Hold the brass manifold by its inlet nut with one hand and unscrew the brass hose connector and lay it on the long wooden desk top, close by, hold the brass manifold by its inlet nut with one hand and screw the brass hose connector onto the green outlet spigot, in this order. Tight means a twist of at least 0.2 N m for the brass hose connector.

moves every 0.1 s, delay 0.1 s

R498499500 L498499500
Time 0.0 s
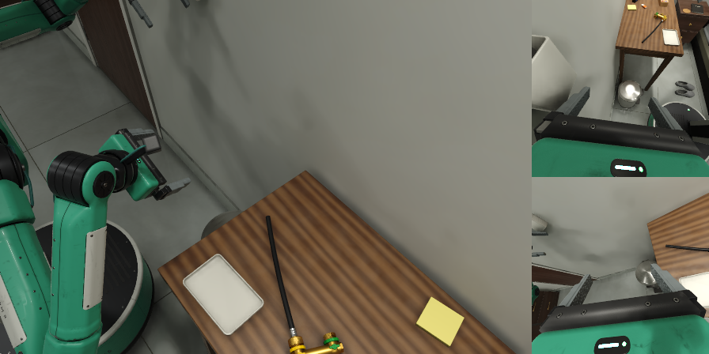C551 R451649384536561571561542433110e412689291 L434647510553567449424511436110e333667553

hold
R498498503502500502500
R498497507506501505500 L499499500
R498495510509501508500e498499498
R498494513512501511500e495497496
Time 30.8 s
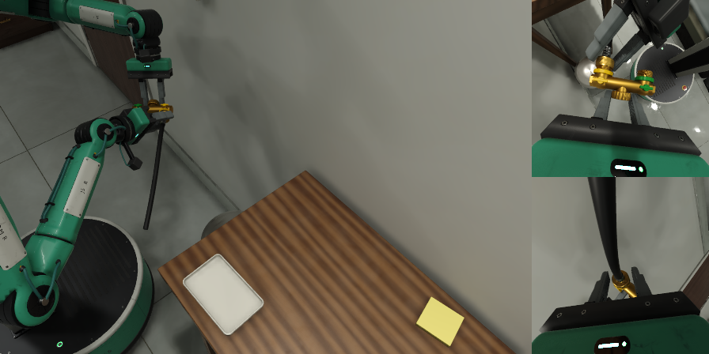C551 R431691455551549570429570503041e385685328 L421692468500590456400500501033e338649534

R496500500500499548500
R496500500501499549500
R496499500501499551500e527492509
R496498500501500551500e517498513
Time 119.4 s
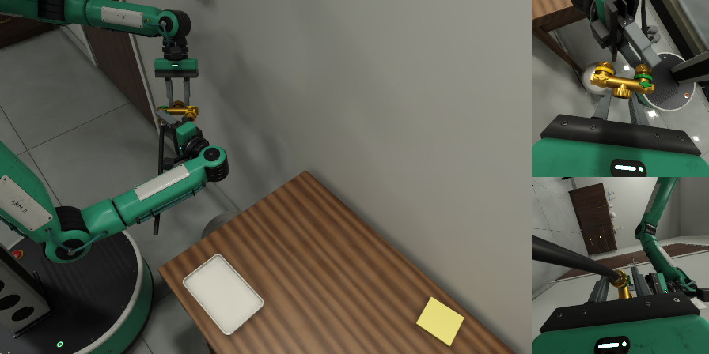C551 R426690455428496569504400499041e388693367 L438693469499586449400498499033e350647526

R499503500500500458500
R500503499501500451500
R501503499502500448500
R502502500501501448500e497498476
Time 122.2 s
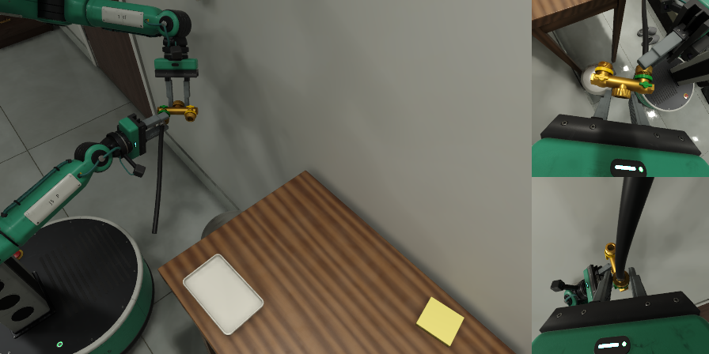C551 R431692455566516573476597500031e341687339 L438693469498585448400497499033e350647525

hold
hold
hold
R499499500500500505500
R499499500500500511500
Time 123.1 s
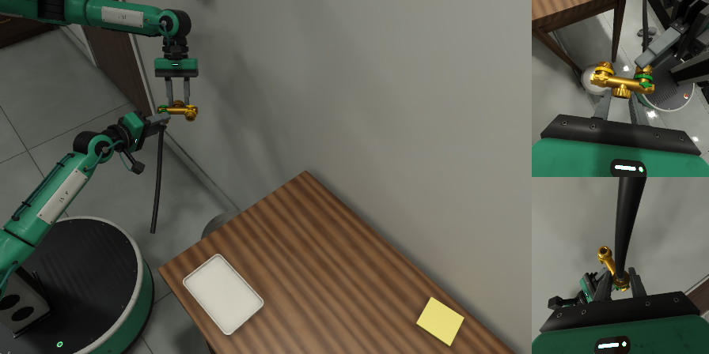C551 R431692455561531573455590499031e354688335 L438693469498585448400497499033e350647526

R498499500500500507500
hold
R499498500
R499498500500500500500
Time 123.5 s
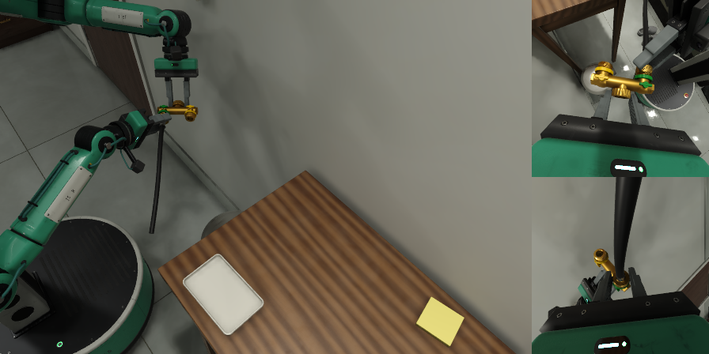C551 R431692455556539573443582499031e358688334 L438693469498586448400497499033e350647526

hold
R499499500500500501500
R499499500500500506500
R499499500500500511500
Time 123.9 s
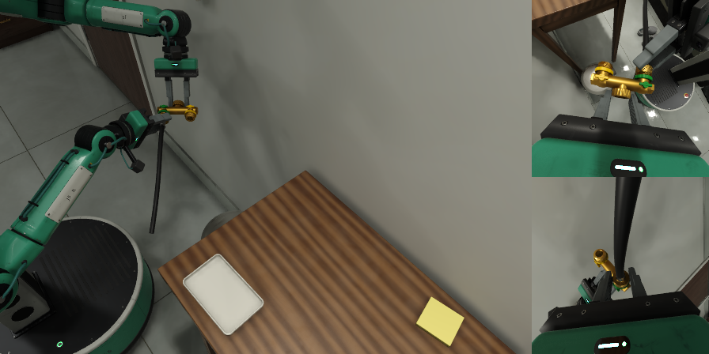C551 R431692455555541573441581499031e359688334 L438693469498585448400497499033e350647526

R499499500500500513500
R499499500500500513500
R498499500500500513500
R498499500500500512500
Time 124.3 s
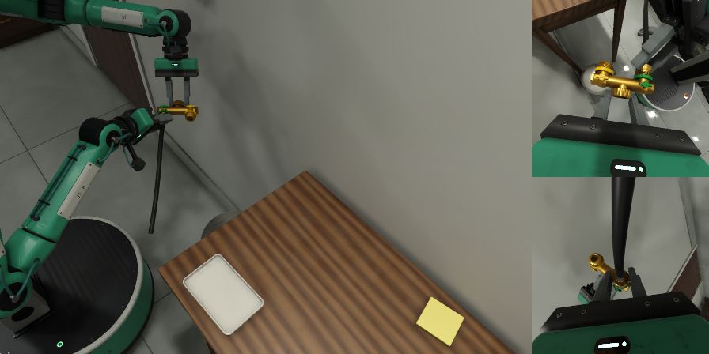C551 R430693455547550573428570498031e366689335 L438693469498585448400497499033e350647526

R498498500501500507500
R499498500
hold
hold
R499499500500501505500
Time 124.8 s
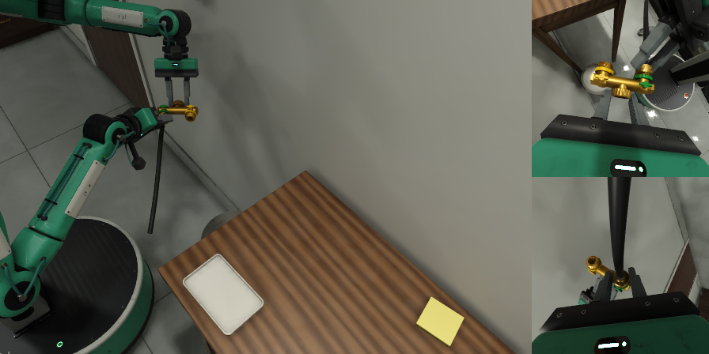C551 R430693455541555573421561498031e369689335 L438693469498586448400497499033e350647526

R498499500500501511500
R499498500500500512500
R499498500500500512500
R498499500500500512500
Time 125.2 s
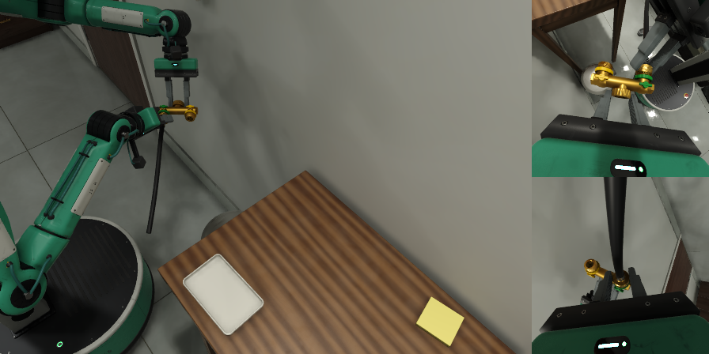C551 R430693455533560572414550498031e373689336 L438693469498585448400497499033e350647526

R498499500501501512500
R498498500501501507500
R499498500
hold
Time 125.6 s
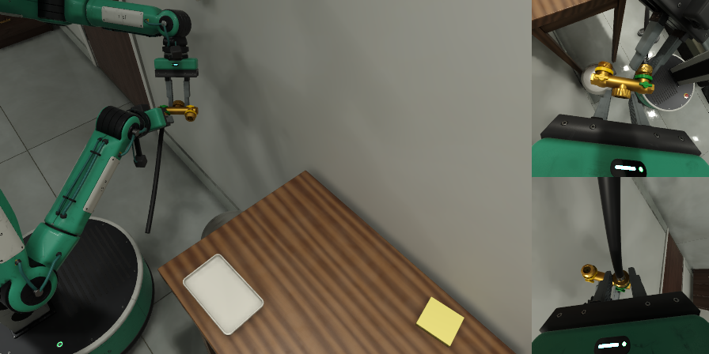C551 R430693455523565572407537497031e377689338 L438693469498585448400497499033e350647526

hold
R498498500500500510500
R498499500500500519500
R498499500500500522500e514502513
R498498500499501522500
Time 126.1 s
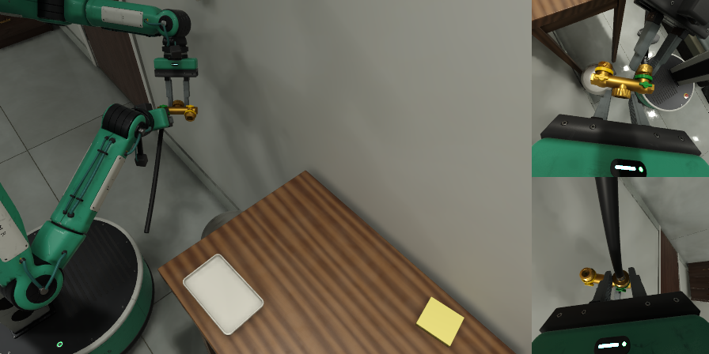C551 R429693455516567572404527497030e381689339 L438693469498585448400497499033e350647526

R497497500499501522500
R497498500500501520500
R498498500501501513500
hold
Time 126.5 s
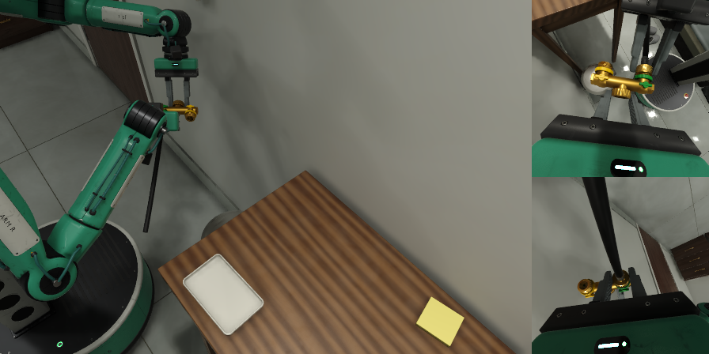C551 R428693455491570571401490497030e386690344 L438693469498585448400497499033e350647526

R499498500500501500500
hold
R499498500500501501500
R498498500500501509500
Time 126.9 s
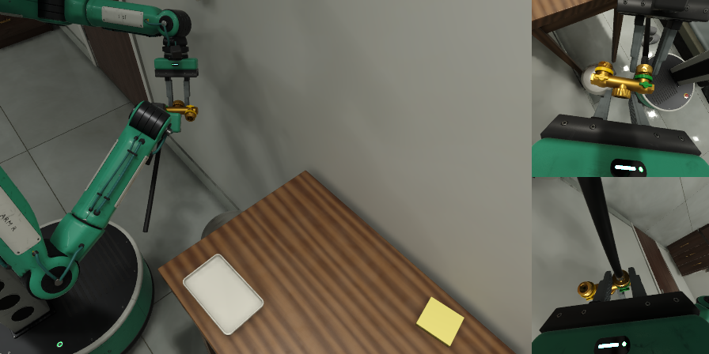C551 R428693455488569571401486497030e386690345 L438693469498585448400497499033e350647526

R498498500500500518500
R498498500500500522500
R498497500499501522500e505502515
R497497500499501521500
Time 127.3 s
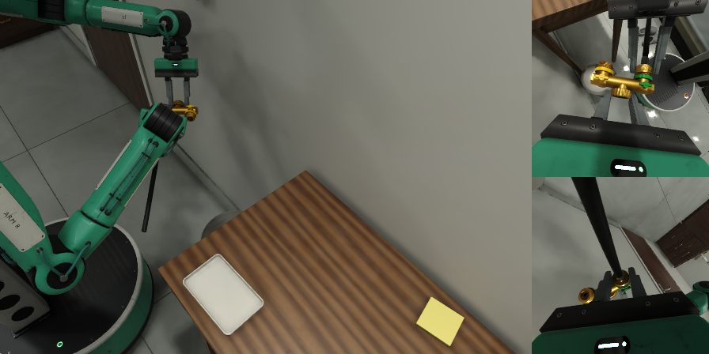C551 R428693455472565571407464496030e389690348 L438693469498585448400497499033e350647526

R497497500499501520500
R498498500500501513500
hold
hold
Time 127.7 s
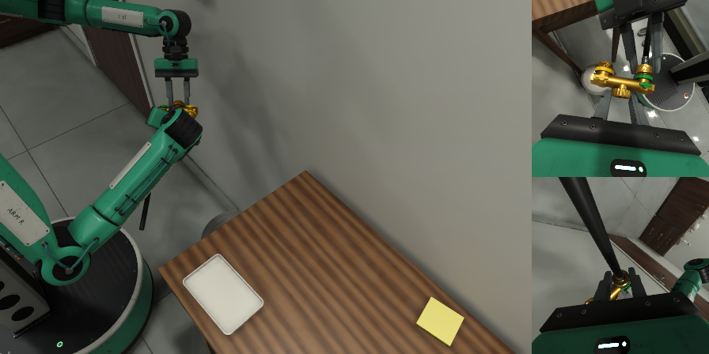C551 R427693455456555571420440497030e390691353 L438693469498585448400497499033e350647526

hold
hold
hold
R499498500499500509500
R498498500499500519500
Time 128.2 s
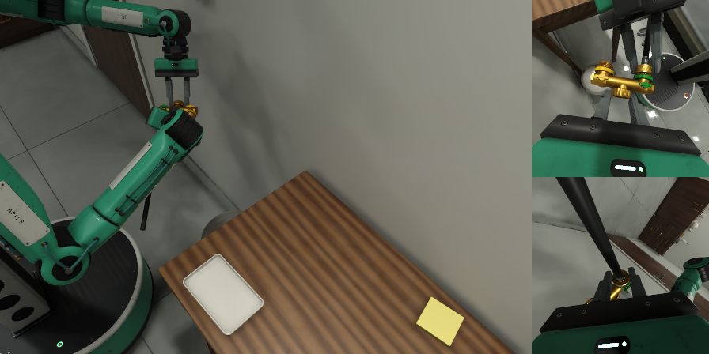C551 R427692455455555571421439497030e390691353 L438693469498585448400497499033e350647526

R498498500499500522500
R498497500499501522500
R498497500499501521500
R498497500499500520500
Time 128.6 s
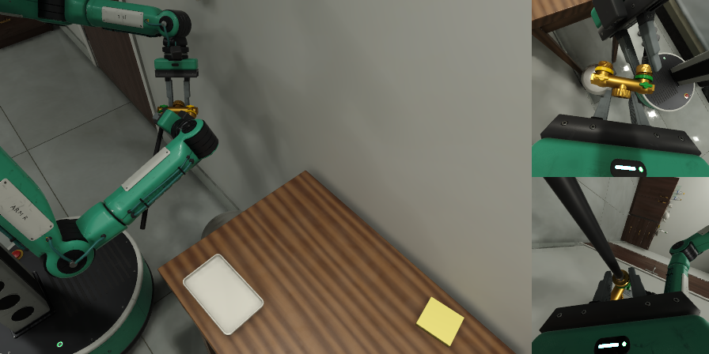C551 R427692455439537570446416497030e391691357 L438693469498585448400498499033e350647526

R498498500499500512500
hold
hold
hold
R499499500500500502500
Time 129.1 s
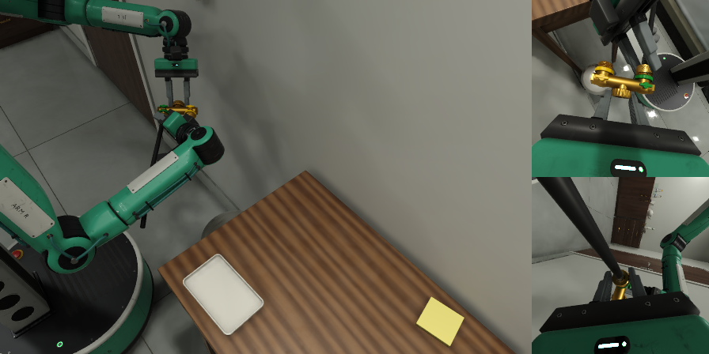C551 R427692455434528569459409498030e391692360 L438693469498585448400497499033e350647526

R499498500499500510500
R498497500499500518500e502500505
R498497500499501521500e504499500
R498497500499500522500
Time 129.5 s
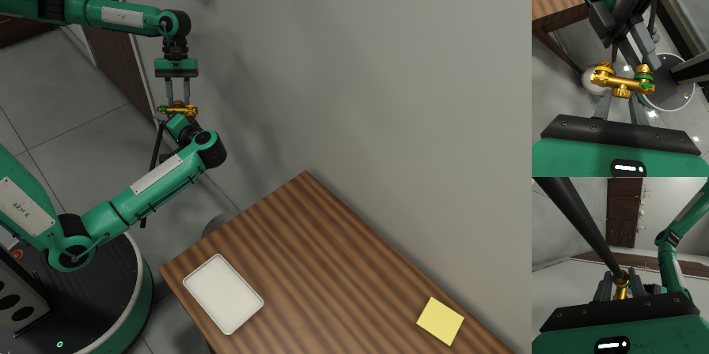C551 R426691455430518569473404498030e392692361 L438693469498585448400498499033e350647526

R499497500499500522500
R499497500499500520500
R499498500499500512500
hold
